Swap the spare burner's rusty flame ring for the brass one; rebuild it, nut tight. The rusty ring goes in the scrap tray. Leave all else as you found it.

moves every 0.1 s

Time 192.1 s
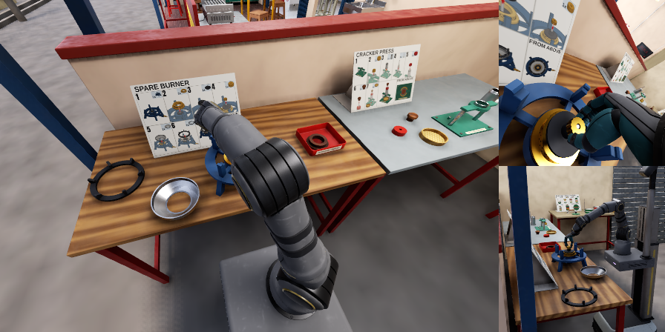C550 R489623375498600499575502566022t512521604i517557605m503555605e507552287

R501499501500575498500
R500499501500571498500
R500500500499552498500
hold
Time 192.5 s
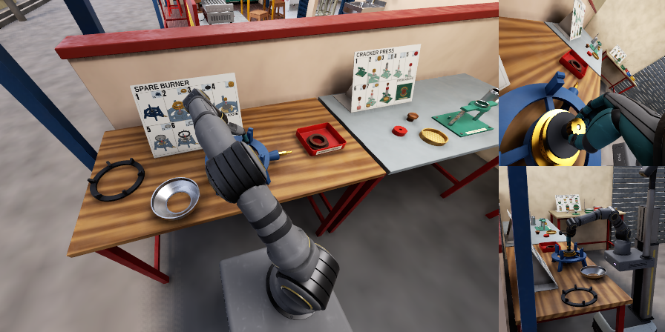C550 R489623375499600501600501503022t510521604i517556605m503556605e495565299

R500499500499513499500
hold
Rt504515496i500492498m501496498
hold
Rt503512498i500493499m501497499
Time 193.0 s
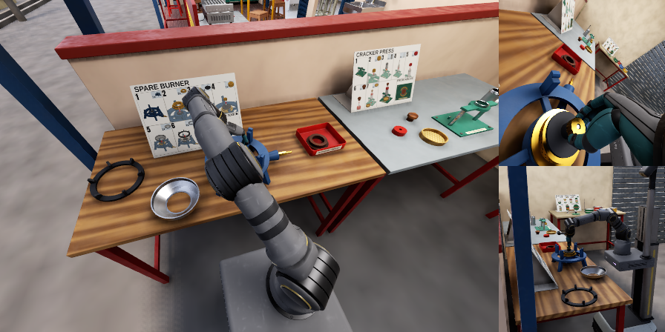C550 R489623375500600500600500496023t511521604i518557606m503557605e494568302

Rt501504500i500497500m500498500
Rt500499500i499500500m499500500
Rt500499500i499501500m499501500
Rt500498499i499501499
R501500500t500498499i500502499m500502499
Rt500494500i500505500m500506500
Rt501495500i501507500m501506500
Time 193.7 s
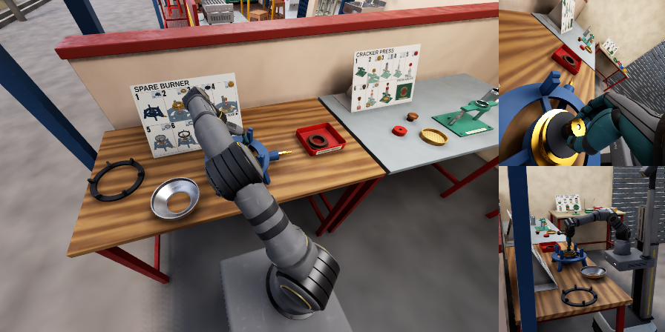C550 R489622375500600500600500496030t511517604i517561605m502560605e494568302

Ri501504500
Rt502499500i500501500
R501500501500497500500i500499500
R501499501500478500500
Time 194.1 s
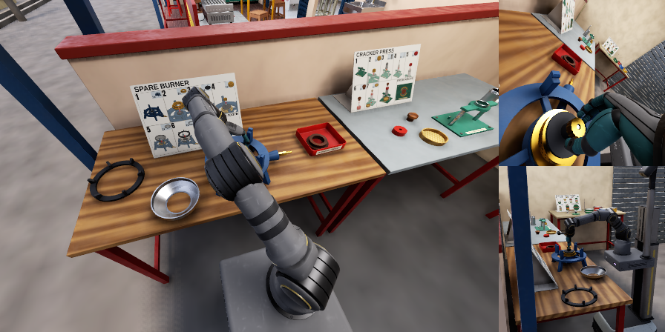C550 R489623375500600500600500496038t512514604i518564605m503564605e494568302

R501499501500457500500
R501499500500440500500
R501500499500431500500
R500500499500427500500
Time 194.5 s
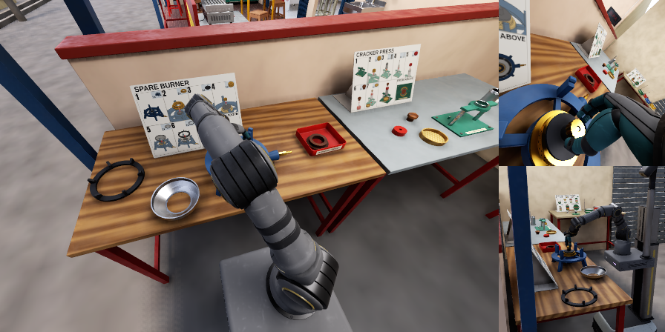C550 R489622376500600500589500546038t513514604i518564605m503564605e500558292

R499500498500425500500
R499500498500426500500
R499500498500428501500
R500500499501434501500
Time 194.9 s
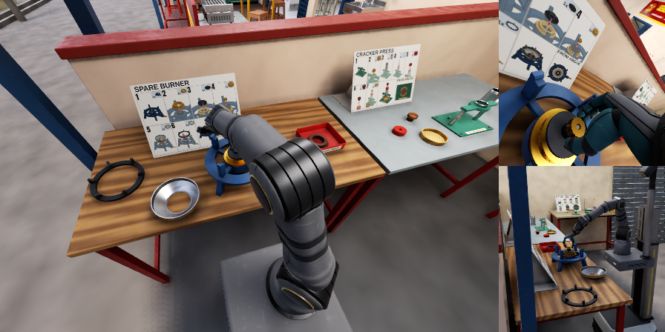C550 R489623375500600498529502596038t513514604i518564605m503564605e515549284

R501499500501440501500
R502498502502445501500e525497502
R502498503502448501500
R502497504502449501500
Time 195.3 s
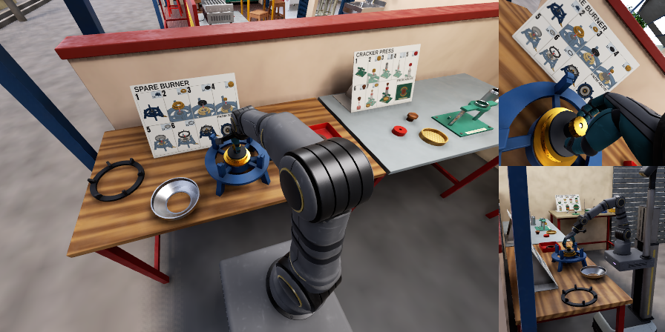C550 R489623375501600498468502595038t513514604i518564605m503564605e523547283

R501497503501448502500e515504521
R500497503501441502500
R500497503500434503500
R499497502500429503500
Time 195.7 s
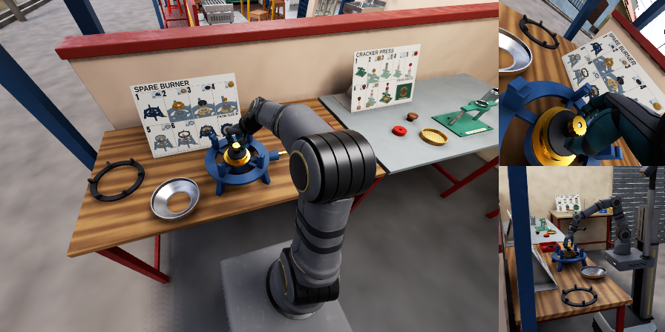C550 R489623375503600500420503560038t513514604i518564605m503564605e527549290

R499497502499426503500
R500498501499426503500
R501499501499425502500
R502500501499426502500
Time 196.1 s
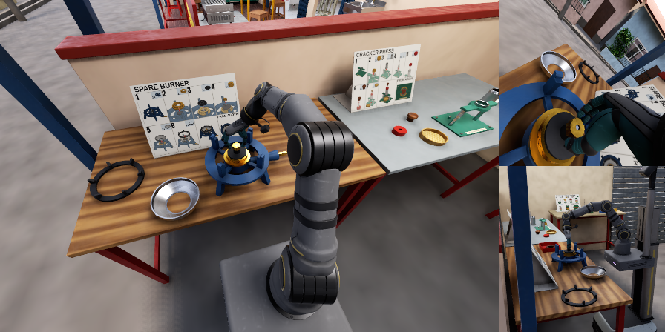C550 R488622375501600501401501486038t513514604i518564605m503564605e529558307

R503500501499431501500
R503500500498451501500
R502500500498472500500
R502500499
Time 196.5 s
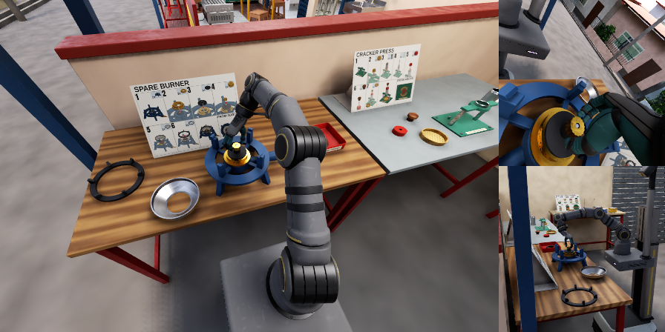C550 R489623375500600500426500433038t513514604i518564605m503564605e526571320

hold
hold
hold
Rt500503500i500497500m500497500
Rt500505500i500495500m500495500
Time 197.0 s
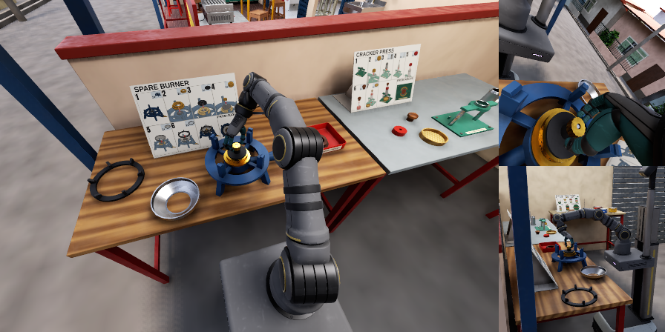C550 R489623375500600500429500430037t513514604i518564605m503564605e526572321

Rm500495500
Rt500504500i500495500m500495500
Rt500504500i500495500m500495500
Ri500501500m500495500
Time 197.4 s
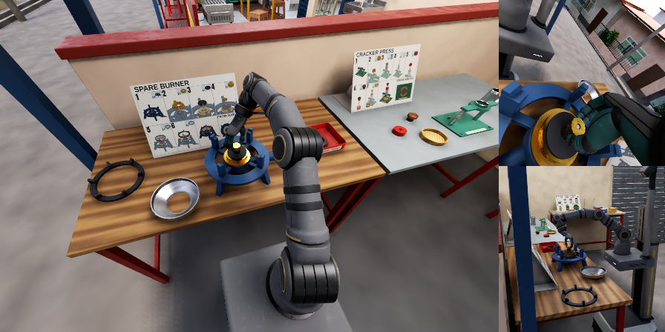C550 R489623375500600500429500430026t513520604i518558606m503557606e526572321

Rt500501500i500501500m500499500
Rt500506499i500494499m500498499
Rt501513497i500489498m500496498
Rt500508498i500493498m500496498
R501500501500505500500t501509497i499493498
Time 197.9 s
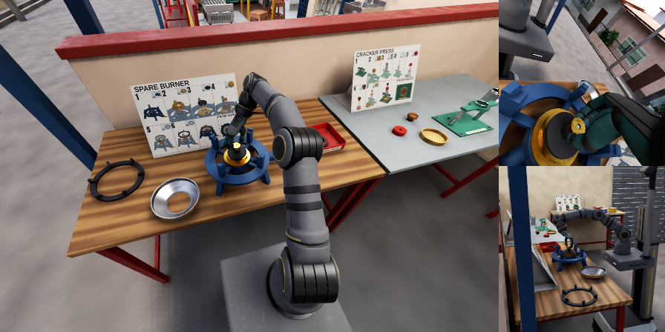C550 R489623375500600500429500430023t513521604i518557605m503557605e526572321

R500500501500524500500t501511497i499492498m500495498
R500500501501545500500t501512497i499491498
R500499500501561500500t501513497i499490498
R501499500500570500500t501516496i499489497m501495499
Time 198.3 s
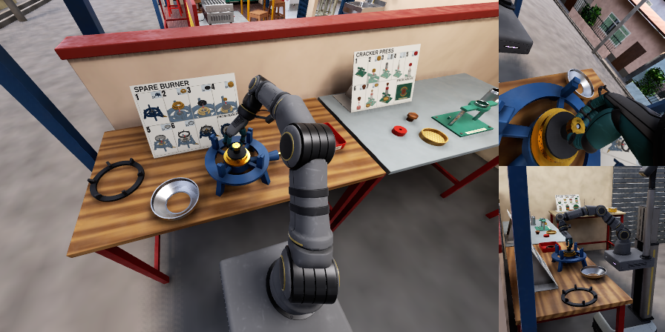C550 R488623375500600500409500459023t514521604i518557605m503555605e529564314

R501499500500573501500t500517495i499488496
R501500501500574501500t501519494
R501500501500574500500m500495498
R502500501500573500500i499489497
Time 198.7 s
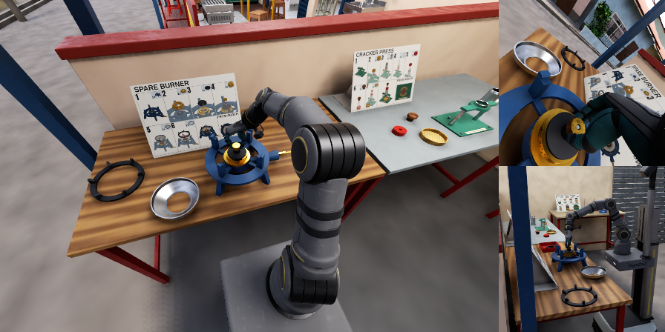C550 R488623375501600499406501535022t513521604i518556605m503555605e529551297

R502500501501567500500
R502500500501560500500
R501500501501555501500e486494474
R500500501501552501500
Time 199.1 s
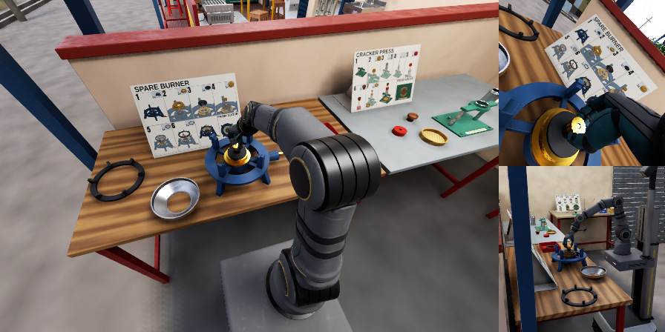C550 R489623375501600499450502587022t513522604i518558605m503556605e526547285

R500500501501551500500e481500488
R500500501501554500500
R500500502501560499500
R501499502502567498500t502516495i499486496m501493498
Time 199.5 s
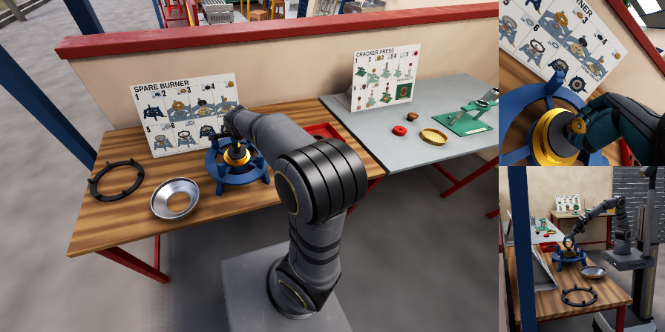C550 R488623375498600498504502600022t512523604i518558605m503557605e520547282

R501499502502572497500
R502499502502575497500
R501499501501575498500
R501499501501575498500
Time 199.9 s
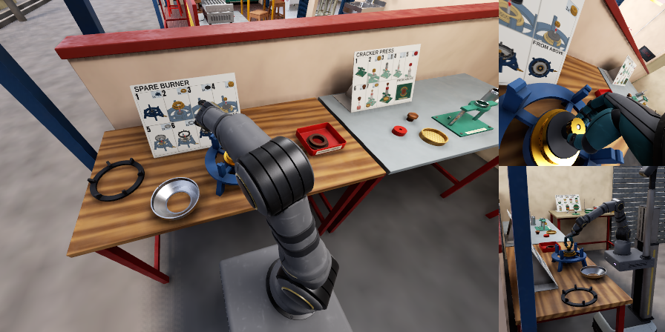C550 R489623376499600500573501569022t512521604i518556605m503555605e507553289

R501499500500575498500t502519495i499489497m500495499
R500500500499566498500
R500500500499546499500
hold
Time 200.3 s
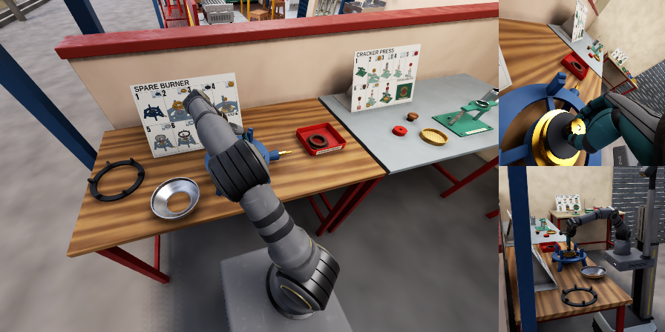C550 R489623376500600501600500505022t511521604i517556605m503556605e496565300

hold
hold
hold
hold
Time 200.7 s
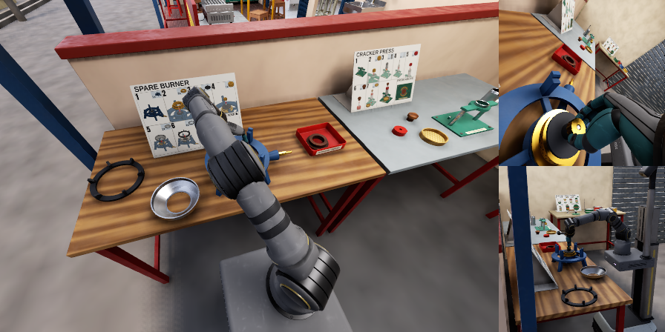C550 R489623376500600500600500496022t511521604i517556605m503556606e495567303

Rt502512497i500493498m501496498
Rt500502500i500499500m500499500
Rt500499500i500501500m500501500
Rt500499500i500501500m500502500
Rt500498500i500502500m500502500
Rt500498500i500502500m500503500
Rt501494500i500507500m500507500
Rt501496500i500505500
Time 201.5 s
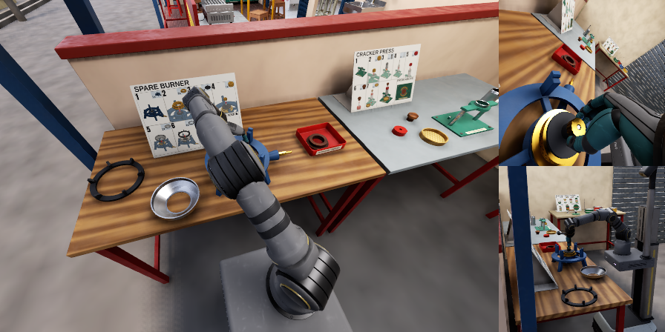C550 R489623375500600500600500496031t511517604i518561606m503560606e495568303

hold
hold
R501500500500492500500m501500500
R501499500500472500500
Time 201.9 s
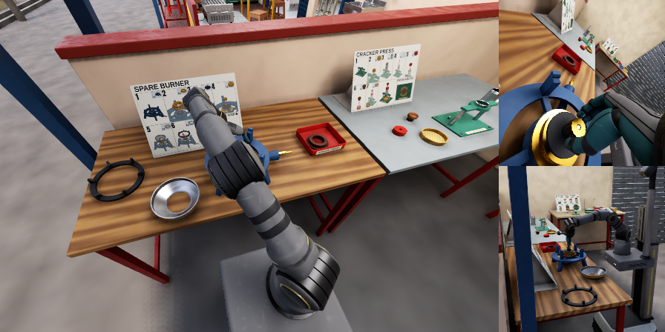C550 R489623375500600500600500497038t512515604i518564606m503565606e495567302

R501499500500451500500t501500500
R501499500500436500500
R501500499500429500500
R500500499500426500500
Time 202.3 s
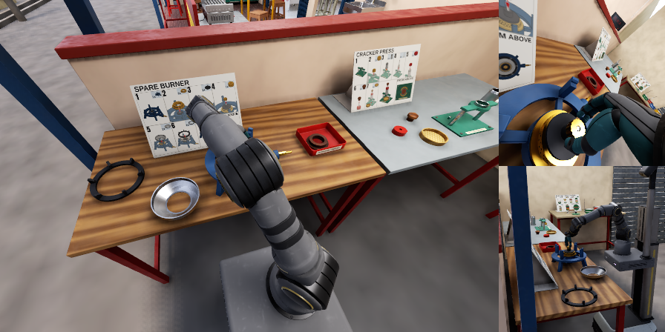C550 R489623376500600500586500552038t513514604i518564606m504564606e502556292

R499500499500426500500
R499500499500427500500
R500500499501430500500
R501499499501436501500
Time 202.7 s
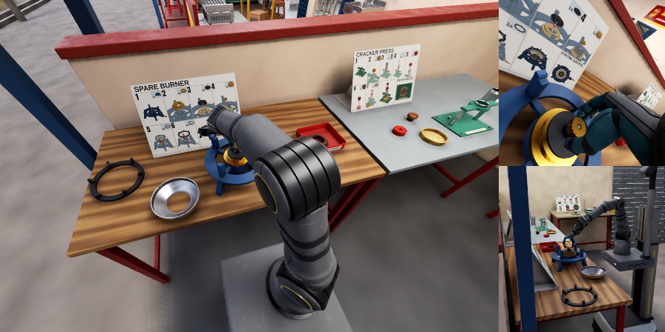C550 R488623375500600498524502597038t513514604i518564606m504564606e516548284

R501498500501443501500
R502497502502448501500e522497502
R502498503502450501500
R502497503502450501500e517502515
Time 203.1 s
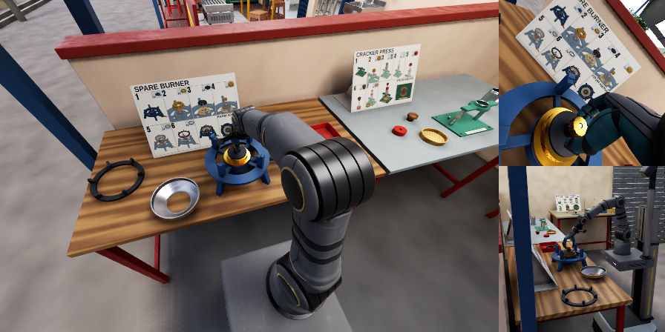C550 R489623375501600499466502594038t513514604i518564606m504564606e524547283

R501497503501447502500
R500497503500440502500
R499497503500433503500
R499497502500428503500
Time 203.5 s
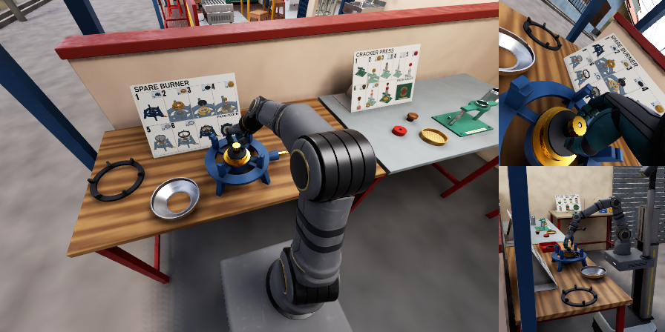C550 R489623375503600499418503558038t513514604i518564606m504564606e527549291

R500498502500426503500
R501498501499425503500
R501499501499425502500
R502500501498425501500
